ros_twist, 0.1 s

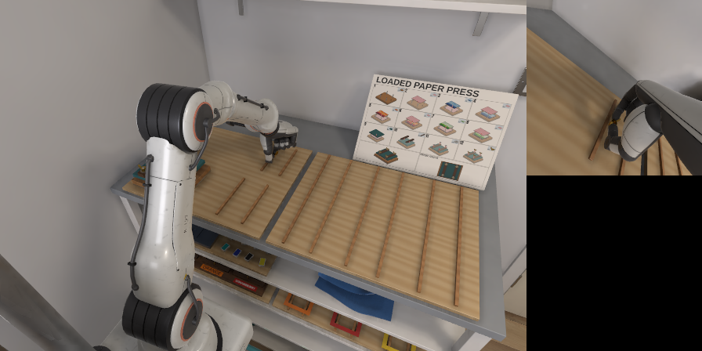R 734 83 24, 2 0 -100, 100 3 2, 3, tips 24 48 154, 26 81 157, 9 63 94, -14 59 84, -31 58 76. Base. Camera -103 -316 742, 66 36 -66, 44 -90 -5

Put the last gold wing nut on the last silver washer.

twist: {linear: {x: -0.093, y: 0.131, z: 0.066}, angular: {x: 0.00, y: 0.00, z: 0.00}}
gripper: {position: 0.000}
thumb: {thumb_x: 0.000, thumb_y: 0.000, thumb_z: 0.000}
index: {index_x: 0.000, index_y: 0.000, index_z: 0.000}
middle: {middle_x: 0.000, middle_y: 0.000, middle_z: 0.000}
ring: {ring_x: 0.000, ring_y: 0.000, ring_z: 0.000}
little: {little_x: 0.000, little_y: 0.000, little_z: 0.000}
cmd_vel: {linear: {x: 0.000, y: 0.000}, angular: {z: 0.00}}
